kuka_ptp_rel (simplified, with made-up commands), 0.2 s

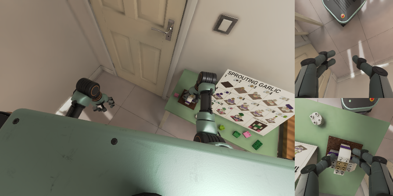R joints 15 -3 83 -3 -97 -88, 500 -216 817, 1 0 -100, 3 100 0, 41, tips 0 -29 146, 12 29 146, -12 28 147. L joints -18 25 125 24 -103 -34, 317 309 867, 0 0 -100, -67 74 0, 42, tips 0 30 146, 12 -29 147, -12 -28 146. Torso joints 791. Base. Camera 113 12 1531, 43 8 -90, 19 -98 0

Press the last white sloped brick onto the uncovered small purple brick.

R: PTP_REL {A1 -0.45, A2 0.72, A3 2.33, A4 0.69, A5 -1.87, A6 0.08}
R: GRIP(40.9)
L: PTP_REL {A1 0.02, A2 -0.07, A3 0.01, A4 -0.07, A5 -0.06, A6 -0.03}
